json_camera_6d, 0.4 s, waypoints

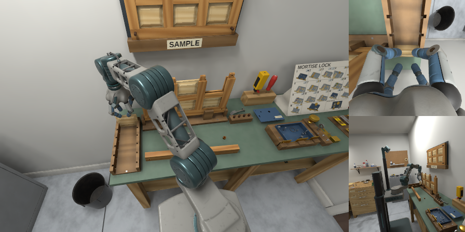R -259 -24 786, 0 66 75, -80 -45 40, 43, tips 0 -31 157, 30 0 157, 0 31 158, -31 0 158. Base. Head -9 49. Camera 655, 0 -66 -75
{"arm": {"position": [-0.259, -0.024, 0.786], "rotation": [-0.602, 0.599, -0.528, -0.798, -0.452, 0.397], "gripper": 0.043, "thumb": [0.000, -0.031, 0.157], "index": [0.030, 0.000, 0.157], "middle": [0.000, 0.031, 0.158], "ring": [-0.031, 0.000, 0.158]}, "base": [0.000, 0.000, 0.000], "head": [-0.149, 0.848]}

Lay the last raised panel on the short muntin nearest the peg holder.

{"arm": {"position": [-0.258, 0.006, 0.819], "rotation": [-0.602, 0.599, -0.529, -0.798, -0.452, 0.397], "gripper": 0.043, "thumb": [0.000, -0.031, 0.158], "index": [0.031, 0.000, 0.158], "middle": [0.000, 0.031, 0.158], "ring": [-0.030, 0.000, 0.158]}, "base": [0.000, 0.000, 0.000], "head": [-0.150, 0.848]}
